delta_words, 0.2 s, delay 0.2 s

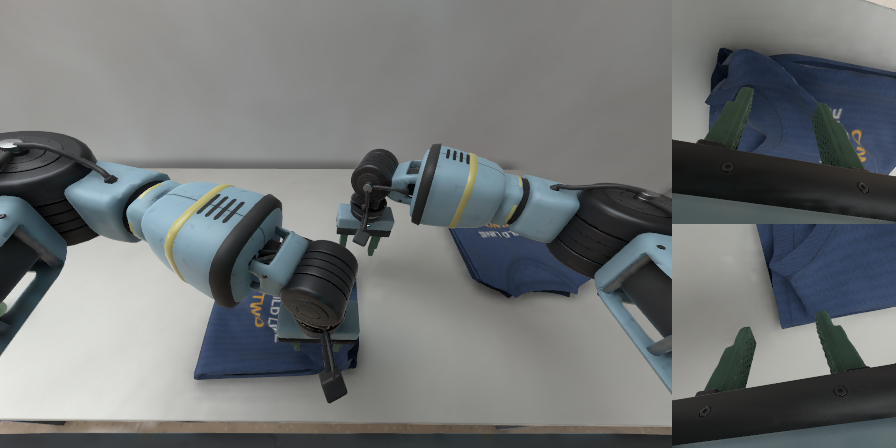R 49 433 339, -9 100 0, -100 -9 -1, 57. L -33 435 132, -8 100 0, -100 -8 0, 56. Base. Head 0 46. Camera 1318, 0 72 70, 100 0 0

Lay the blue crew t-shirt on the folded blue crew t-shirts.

R left 27 down 21 tipaway 0 L right 35 down 22 near 3 tipaway 0 B500500500 E500500
